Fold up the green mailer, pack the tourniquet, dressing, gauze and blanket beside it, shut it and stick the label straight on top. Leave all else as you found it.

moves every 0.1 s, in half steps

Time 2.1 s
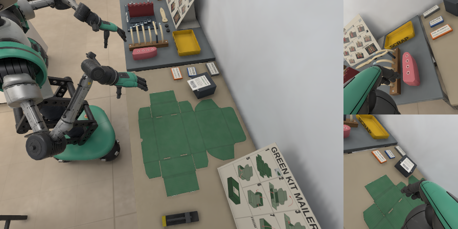C559 R460651369500600500584500554096t515488623i521606624m504606625r487607622l472604602e392650305 L424663464499600500416500446096t515512623i521394624m504394625r487393622l472396602e347630514

hold
R500494500 L500494500
R499482498e502496506 L499482498e498510491
R499466498e502484509 L499466498e495508484
R497454500502500499500e501468507 L497452500502500499500e491496479
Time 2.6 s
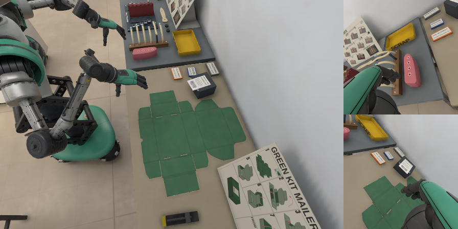C559 R460646369500600500584500554096t515488623i521606624m504606625r487607622l472604602e393649306 L424658464500600500416500446096t515512623i521394624m504394625r487393622l472396602e347631512

R497446500e502458506 L497444500e492486478
R499444498e504456505 L500444500e494480479
R500450500e503456503 L500452500e493474482
R500458500e500458503 L501460502e492474486
R500458500e498460501 L500460500e492474486
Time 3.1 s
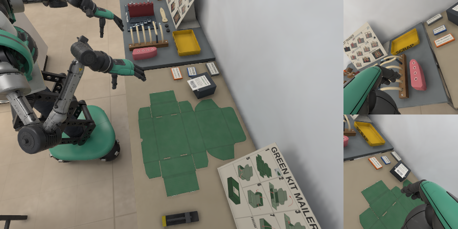C559 R460633369500600501584500554096t515488623i521606624m504606625r487607622l472604602e393637307 L424646464500600501416500446096t515512623i521394624m504394625r487393622l472396602e345626507

R500458500e498460501 L500458500e493474485
R500460500e500460503 L500458500e493474485
R500462500e497460503 L500462500e493474485
R500460500e500458503 L500460500e493474485
R501458502e501460504 L500460500e495478484
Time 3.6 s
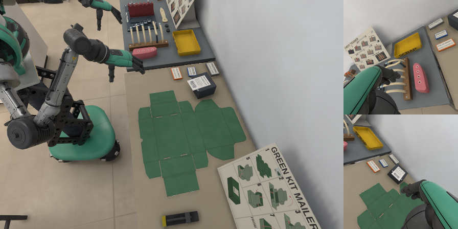C559 R460623369500600501584500554096t515488623i521606624m504606625r487607622l472604602e393627307 L424635464500600501416500446096t515512623i521394624m504394625r487393622l472396602e344619503

R501460502e501462504 L500462500e495482481
R500468500498500501500e497468505 L500470500498500501500e492486481
R500480500e493478508 L501480502e491494479
Le495506484
hold
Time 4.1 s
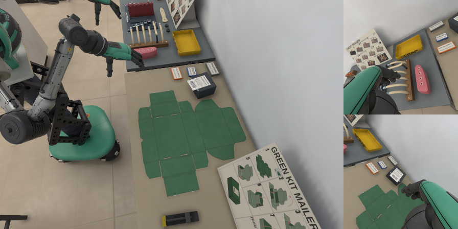C559 R460617369499600500584500554096t515488623i521606624m504606625r487607622l472604602e393620309 L424630464499600500416499447096t515512623i521394624m504394625r487393622l472396602e342616498

hold
hold
hold
hold
B500496498
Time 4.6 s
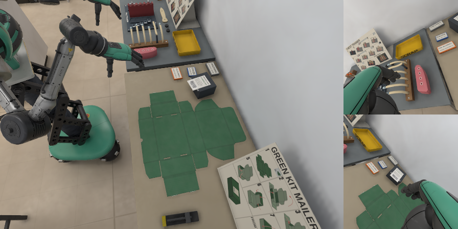C559 R460618369499600500584500554096t515488623i521606624m504606625r487607622l472604602e393620309 L424630464499600500416500446096t515512623i521394624m504394625r487393622l472396602e342617498

B500490495
B500482491
B500476488
B500470485
B500464482
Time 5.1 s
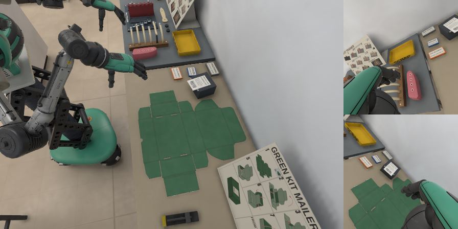C559 R465618354499600500587501550096t515488623i521606624m504606625r487607622l472604602e395620298 L433630450499600500413500450096t515512623i521394624m504394625r487393622l472396602e351617489

B500459479
B499454477
B499450475
B499447474
B500444472
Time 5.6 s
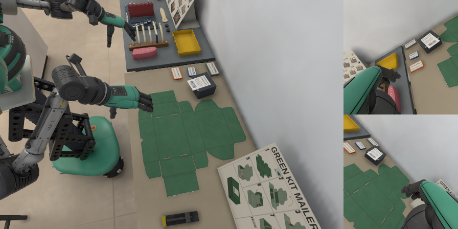C559 R472618320499600500591500543096t515488623i521606624m504606625r487607622l472604602e397620272 L449630419499600500409500457096t515512623i521394624m504394625r487393622l472396602e370617466

B499442471
B499441470
B499442471
B499442471
B499443472
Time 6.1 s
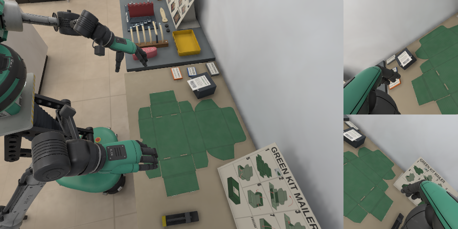C559 R477618278499600500594501533096t515488623i521606624m504606625r487607622l472604602e398620239 L464630379499600500406499467096t515512623i521394624m504394625r487393622l472396602e390617435

B499446473
B500449474
B500453476
B500457479
B499463481
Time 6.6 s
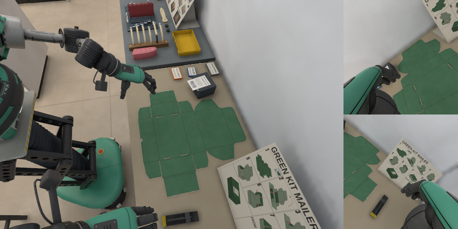C559 R479618244499600501597501525096t515488623i521606624m504606625r487607622l472604602e396620210 L474630346499600501403500475096t515512623i521394624m504394625r487393622l472396602e406617406

B500468484
B500474487
B500480490
B500488493
B500494497
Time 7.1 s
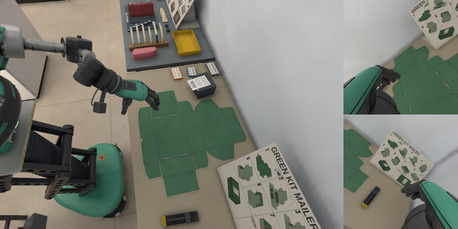C559 R478618229499600501598500521096t515488623i521606624m504606625r487607622l472604602e394620197 L477630331499600501402500479096t515512623i521394624m504394625r487393622l472396602e412617392

hold
hold
hold
hold
hold
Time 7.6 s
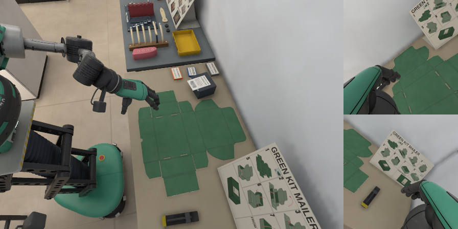C559 R478617229499600500598500521096t515488623i521606624m504606625r487607622l472604602e394620196 L477630331500600500402500479096t515512623i521394624m504394625r487393622l472396602e412617392

Lt501509497i501492497m500511501r500507501l500508504
Lt501517492i502494497m500515501r499515503l498511506
Lt502517492i503494498m499514501r497515503l496513506
Li502494497m499515499r496515501l497513505
Lm500515498r498515500l498514504
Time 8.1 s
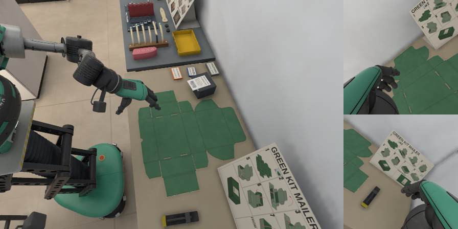C559 R478617230499600500598500521096t515488623i521606624m504606625r487607622l472604602e394620196 L477630331500600500402500479096t517529616i524386621m503415626r484413624l468413610e412617392

Lt500503498i501494497m501514498r500515499l499514503
Li501492496m501514497r502514498l500514502
Li501494496m501514496r502514497l502513501
Li500494496m501513495r502514497l504512500
Li500494496m500513494r502513496l505512499
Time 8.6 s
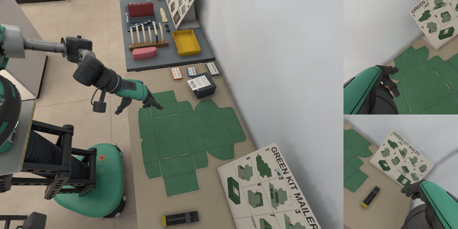C559 R478617230499600500598500521096t515488623i521606624m504606625r487607622l472604602e394620196 L477630331500600500402500479096t517531614i525378617m505438620r486437621l470435613e412617392

Lm500512494r502513495l505512498
Li501494496m500511493r502513494l505512497
Rt500494498i501509496m500492500r500495500l500495503 Li501495496m500511492r501512493l505512497
Rt501485493i502506497m500485501r500486503l499489506 Li501495496m500510492r501511493l504511496
Rt502482491i503506497m499485500r498485503l496487506 Li500495496m501509491r502511492l504511495
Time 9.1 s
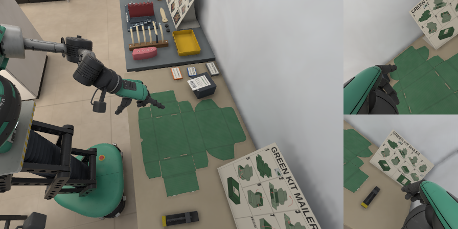C559 R478617230499600500598500521096t515481621i522610623m504598626r487600623l471599605e394620196 L477630331500600500402500479096t517531614i525373613m505455609r488455611l477453609e412617392

Ri502506497m498489501r496485502l497487505 Lm501509491r502510491l504509495
Rm500485499r497485500l498486504 Li500495496m500508491r502509491l504507495
Rm501486498r499485500l499486503 Li501495496m500507490r501509490l503505496
Ri501506497m502486497r501485499l499486502 Li501495496m500507490r501508490l503503497
Rm501486496r502486498l502487501 Li501495495m500506489r501507490l503503497
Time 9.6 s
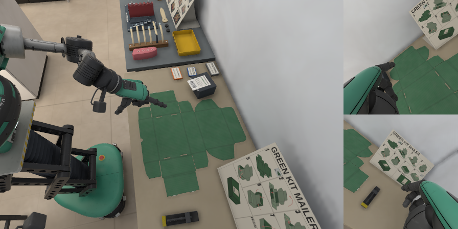C559 R478617230499600500598500521096t517469614i524613621m504573623r485573624l467574612e394620196 L477630331500600500402500479096t517531614i526365606m505469591r491472595l481465601e412617392

Ri500506497m501487495r502486497l504488500 Li500495495m500505489r501507489l503502497
Ri500506497m500487495r502486496l505488499 Li500496495m500502492r500505491l502501497
Ri500506497m500488494r502487495l505488498 Li500495494m500500494r500502493l502501498
Ri501506496m500488493r502487494l504488497 Li501496494m500499495r500500495l502501497
Ri501506496m500489492r502488493l504489497 Lm500499496r500500495l503501497
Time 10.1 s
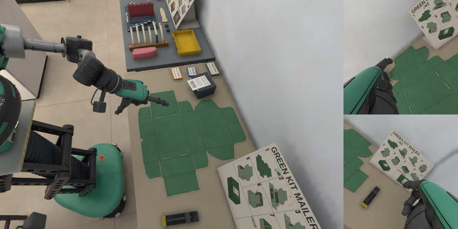C559 R478617230499600500598500521096t517469614i524620618m505554615r488552617l474556610e394620196 L477630331500600500402500479096t517531614i526358598m505471579r492476584l481469597e412617392

Ri501506496m500490492r502488493l504489496 Lm500498496r500500495l503501497
R503504500m501490491r502489492l505489495 Li500499500m500498496r500499495l503501497
R509512505504502502500i500506496m500491491r501490491l504490494 Lm500498496r500499496l502501497
R520526509507502505500i500506496m500492490r501490491l504490494e510510510 Lm500498496r500499496l502501497
R531538516511502507500m500493490r501491490l504492494e518516516 Lm500498496r500499496l502501496
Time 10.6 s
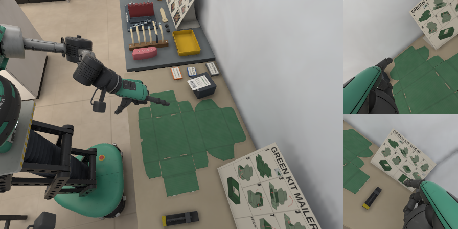C559 R481621231497600503598502520096t517468613i525627613m505537598r491533603l480537602e395621197 L477629331500600500402500479096t517531614i527356597m505468572r492475575l482471591e412617392

R540554524512504508500i501505496m500493490r501492490l503494495e522520521 Lm500497497r500499496l503501496
R548568534513504510500i501505496m500494490r501493490l503497496e526524526 Lm500497497r499498496l503501496
R554580544513504510500i501505496m500495490r501494490l503498497e532526530 Lm500497497r499498497l503500496
R556590557512502511500i500505496m501497491r501496491l503499497e537526537 Lm500497497r499498497l502500496
R556600570510502512500i500505495m501499492r500498493l503499497e541524541 Lm500497497r500498497l502500496
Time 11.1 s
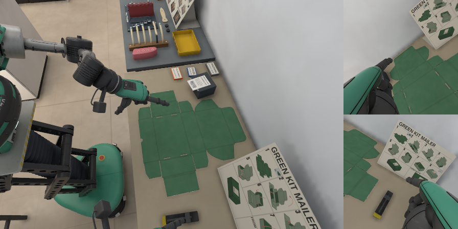C559 R493640242487598514598510518096t517469614i526634608m506529582r492524588l481530595e402626204 L477630331500600500402500479096t517531614i527356597m505463567r491472569l483472585e412617392

R554602580507500512500i500505495m500500494r500499494l503500497e544520544 Lm500497497r500498497l502501496
R549606586502498512500i501505495m500501495r500500495l503500497e546516548 Lr500498497l502501495
R543604591496496508500m500502496r500500495l503500497e547512549 Lr499497497
R537598591492496506500i501505495m500502496r500500495l503499497e547506549 Lr499497497l502500496
R531590586491494505500i500505495m500502496r500500495l503499496e546502548 Lm500499500r499497497l502500496
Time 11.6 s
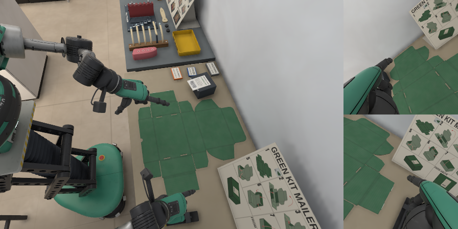C559 R503664262477597513596520520096t517469614i526638604m506531575r492524581l482528590e415630216 L477630331500600500402500479096t517531614i527356597m505460564r491468564l483473580e412617392

R527580578487494503500i500504495m500502496r500501495e542498546 Lr500497497l502500496
R521570568484492500500i500504495m500503497r500501496l502500497e537496542 Lr500497498l502499496
R518558555485492497500i501504495m500503497r499501496l502500497e532492536 Lr499497498l502499496
R515546541486494496500m500503497r499501496l502500497e527492530 Lr499497498l501499496
R514534530488496494500i501504495m500503497r499502496l503500496e522492524 Ll501499496
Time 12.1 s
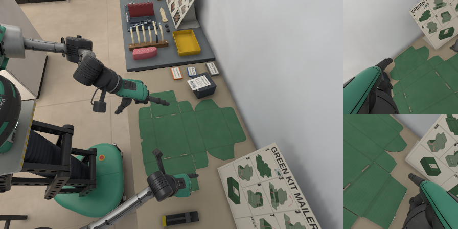C559 R509681277476597499594524524096t517469614i527642599m506535569r492526574l482527585e425628227 L477630331500600500402500479096t517531614i527356597m505459564r490463559l483473574e412617392

R509524521492496496500i500504495m500503497r500502496l503500496e515494519 Ll501499496
R506512511495496497500m500503497r500502497l502500496e509496511 Ll501499496
R502506506m500503497r500502497l502500496e504498505 Ll501499496
R500500503499500498500i500500499r499502497l502500496 Ll501499496
Ri500499500r499502497l502501496 Ll501499496
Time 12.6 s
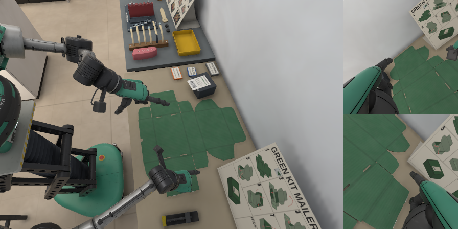C559 R510685280478597494594523525096t517469614i527645594m506540564r491529567l483527578e427627230 L477630331499600500402500479096t517531614i527356597m505459564r490462558l482471567e412617392

Ri500498502r499502497l502501496 Ll501499496
R500500500i500498502r500503497l502501496 L500500503l501498497
R506508501r500503497l502501496 L496510534500500503500l500498497
R510520502r500503497l501501496 L492524576498502507500l500498497
R511526504r499503497l501501496 L492538604498502510500l500498497
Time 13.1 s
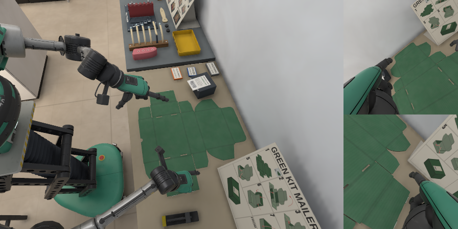C559 R511688280478597494594523525096t517469614i527643596m506540564r491534562l482528572e428627231 L476633341497600500402497480096t517531614i527356597m505459564r490462558l481469562e409618397

R514526504r499503497l501501496 L493542609498502510500l500498497
R514526504r499503498l501501496 L494546605499502511500l500498497
R513528500l501501496 L499548601499502511500l500498497
R511526501l501501496 L504554597498502510500l500498497
R511524501l501501496 L507558595499502508500l500498497e452500546
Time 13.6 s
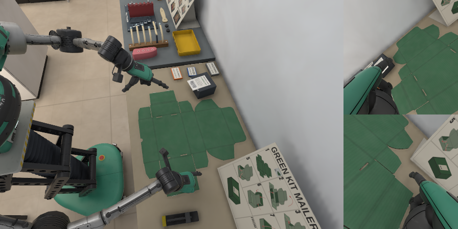C559 R515694281478597494594523524096t517469614i527643596m506540564r490537559l482529566e429628236 L475646367487599498402487482096t517531614i527356597m505459564r490462558l479465557e395622412

R514522504l501502497 L509564591499502508500l500498497
R514522504500500500500l501502497 L512568588499502508500l500497498
R513520503l500502497 L517572581498502507500
R510522502l500502497 L520578576499502506500l500499499
R507522502l500502497 L524584568498502504500
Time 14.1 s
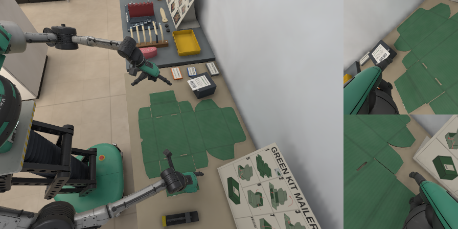C559 R518699281477597494594523525096t517469614i527643596m506540564r490538559l481532561e431629242 L479662386481598497403481484096t517531614i527356597m505459564r490462559l479462555e387623418

R506522501l500502497 L527588563498500504500
R502518499l500502497 L531592552500500503500
R500516500l500502497 L537596542501500502500
R500514500l500502497 L539598530501500502500
R500514500l500502498 L542598520
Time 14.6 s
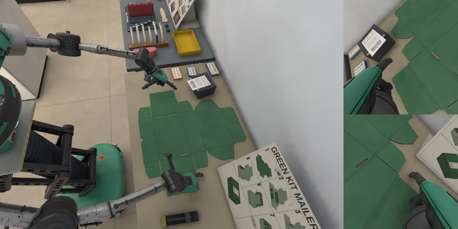C559 R518704281478597494594523524096t517469614i527643596m506540564r490538559l479535556e432629245 L487688400476597496404476485096t517531614i527356597m505459564r490462559l479462554e391627412

R500514500l500503498 L540592511
R500514500 L536584507
R499514498i500500501 L524570501
R497516500i500497504 L512558498
R497514500i500496505 L503538497
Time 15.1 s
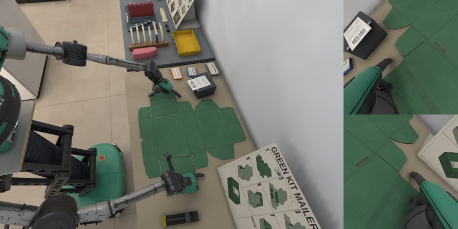C559 R519707282480598495595521525096t517469614i526645595m506540564r490538559l479538555e431629247 L493707402477597496404477485096t517531614i527356596m505459564r490462559l479462554e401628399

Ri500495506
R497512497i501495506
Li500501500
Ri502494507
Ri502493508 L500506497i500502501
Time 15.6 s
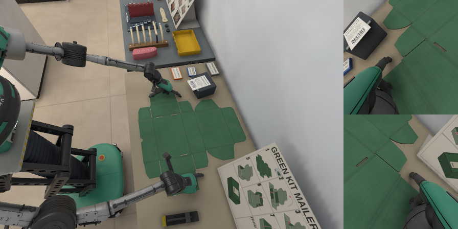C559 R519707282481598495595519525096t517469614i527644596m506540564r490538559l479538555e431630246 L493707402479598497403479485096t517531614i527355594m505459564r490462559l479462554e400629399

Ri502492508 Li499503504
R489510496i501493507 L492504496i499504506
R478510495i500495505 L481504495
R469508494i500494506 L472506494
R465506492i499493508 L468504492i500507509e473506524
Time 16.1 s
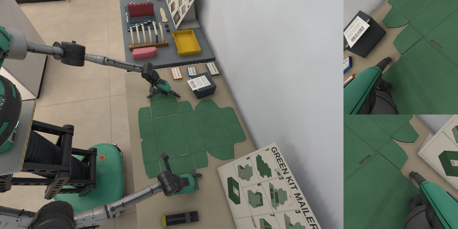C559 R516707281481598495595520525096t517469614i527645595m506540564r490538559l479538555e429631242 L490708401479598497403479484096t517531614i526354594m505459564r490462559l479462554e397631402

R464504490i498491509 L465504492i500510511
R463506489i498490510 L465504492i501508509
R452508488i498490510 L457506491499502506500i502505505
R439508485498502504500 L447508489i502502502
R432508483i500493508e463506445 L440506486499502506500i501501501
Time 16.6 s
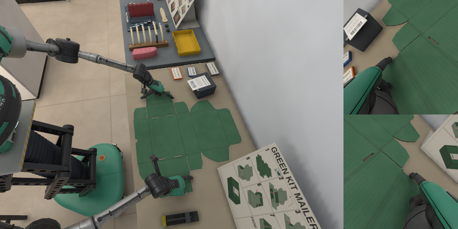C559 R505707279481598496595519524096t517469614i525642598m506540564r490538559l479538555e422634232 L480708399480598497403479485096t517531614i528355594m505459564r490462559l479462554e387633409

R429508482498502507500i501494506e466502448 L436504485499502506500i500502502
R429508482i502496505e467500452 L436502485i498503504
R428510484498502507500i503496504e464500455 L440504486499502506500i497504505
R429508485i503496504 L440502486498504504500i497506507
R431506484i502498502 L440504486
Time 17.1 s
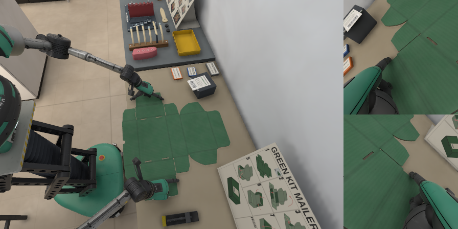C559 R488707275481598496595520523096t517469614i529644596m506540564r490538559l479538555e412634219 L466707396479598497403479487096t517531614i525355595m505459564r490462559l479462554e375633416

R431506484498502507500i500497502 L439504485i500507508
R431506484i497497503 L439504485i501509509
R432504486498502504500i495494506 L437504486501502504500i503510510
R432504486i494493508 L439506488i504510510
R442504488i495495507 L447506489499502506500i504509509
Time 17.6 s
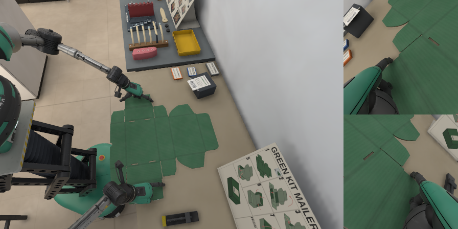C559 R472707272480598496596520521096t517469614i524644595m506540564r490538559l479538555e403632209 L452707393480598498403480488096t517531614i528357597m505459564r490462559l479462554e363631422

R454506491499502506500i498496505 L458506490i503507508
R472506494i502495506 L472508491i500506506
Ri506492508 Li497505505
Ri509490510 Li494505505
Ri509489511 Li493505506
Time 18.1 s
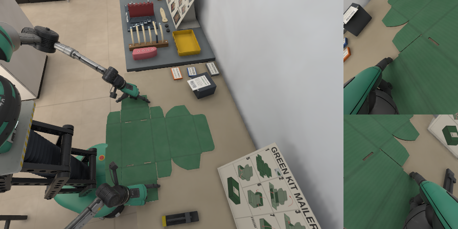C559 R468707271480598496596520520096t517469614i528644596m506540564r490538559l479538555e400630206 L448707392480598497403480489096t517531614i527356596m505459564r490462559l479462554e359630424

R493506501i509489510 L496504501501502507500i493506506
R501496494496490511500i506490509 L502486509500510513500i494507507
R513484487494478515500i502491508 L511464520501520520500i497506507
R523476481494470518500i496494506 L516454523499530521500i501506506
R529474479494470518500i490499502 L518456516498532517500i506500499
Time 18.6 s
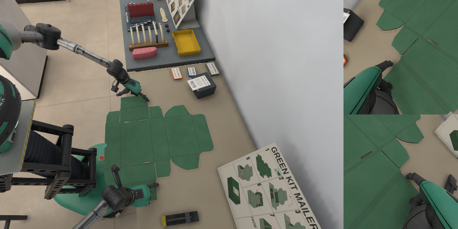C559 R471703268473596490590528533096t517469614i530636603m506540564r490538559l479538555e403627205 L449701396469595502405469504096t517531614i523363603m505459564r490462559l479462554e364627425

R531476478496470514500i490501500 L513478487496532508500i505496495
R531480481498468510500i492505495 L506500454494530499500i502494494e519504492
R528488480498468504500i501506494 L501516425494526492500
R527494483500468503500i504505495 L498520412494520489500
R529498485500470500500i505502498 L496518403494514487500
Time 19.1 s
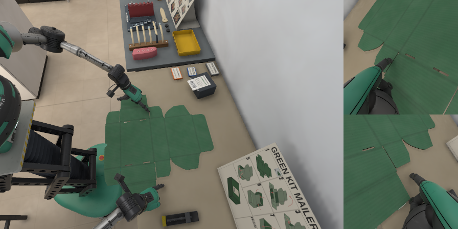C559 R478700263472594481576534555096t517469614i525644597m506540564r490538559l479538555e409625207 L450702381473596504408473527096t517531614i526357597m505459564r490462559l479462554e368629423

R530500486500470500500 L495516399494512487500
R530502486502468499500 L494512394496510485500
R530502489503468500500 L493510393496510485500
R530502489502468499500 L493504393495508484500
R529502492502468499500 L493500393496508483500
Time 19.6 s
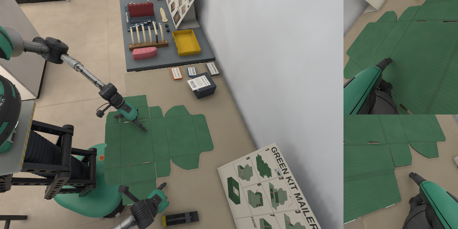C559 R486700259479594475558533575096t517469614i527644597m506540564r490538559l479538555e414625211 L450705353486599502408486536096t517531614i526357597m505459564r490462559l479462554e369637414

R528502493503468497500 L490496392495508478500
R529504495503470497500 L489492394493508475500
R529506497503470497500 L488498422493506472500
R529506497503470497500 L493506457493502472500
R528508500505468496500 L494524487492500478500
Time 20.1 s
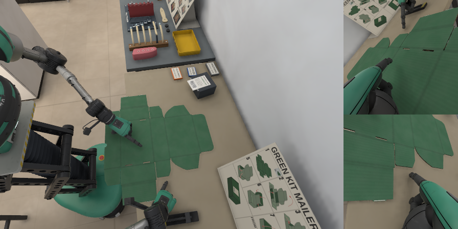C559 R494702258488596473536530588096t517469614i527644597m506540564r490538559l479538555e419626217 L448705334508600497409508541096t517531614i526357597m505459564r490462559l479462554e365645406

R527508501505470496500 L496534498492500483500e475506497
R520506502503478497500 L497530503494500489500
Lt501499501
R500500513
R494500528 L500500500
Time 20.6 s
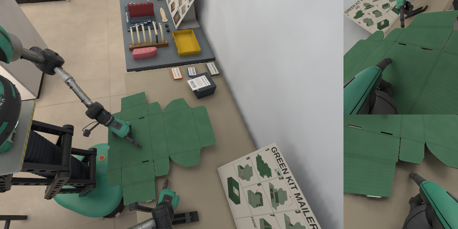C559 R498703260492596474525527593096t517469614i527644597m506540564r490538559l479538555e423627222 L448709334514599494410515540096t517530615i526357597m505459564r490462559l479462554e361646405

R491502540 Lt500501499
R493502542 Lt501502499
R497502531 L503500500505500509500t501502499
R500500513 L503498500510500522500t500501500
Ri500500499 L503494497515500531500t498501499
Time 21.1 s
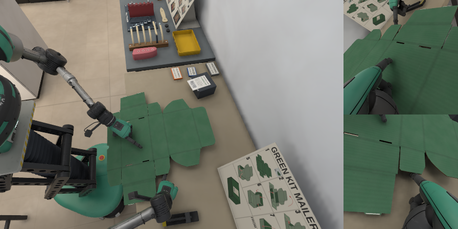C559 R496703267492596473525528593096t517469614i526643597m506540564r490538559l479538555e423628225 L448709334507600497409507541096t519528616i526357597m505459564r490462559l479462554e365646405

Ri501502497 L502494499515500534500t497503498
Ri501502496 L502494499515500534500t499505497
R498498501i501502497 L502492499515502534500t501502499
R498482514503496497500i501501499 L500492500512502524500i501501501
R498460530506490498500i501499502 Li502503503
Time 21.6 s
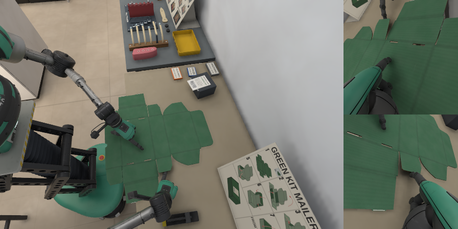C559 R496701268494596474524526593096t517469614i526643597m506540564r490538559l479538555e423628224 L448707334480598510411478540096t518529615i526354594m505459564r490462559l479462554e377645400

R496448547506490498500i501497504 L498506501502500506500i503505505
R494448559500494500500i502497504e514486504 Li503507508
R490460570491498502500i502499502 Li504509510
R489472578484500505500i502502497 Li504508509
R486498578485500504500i501506493 Li504509510
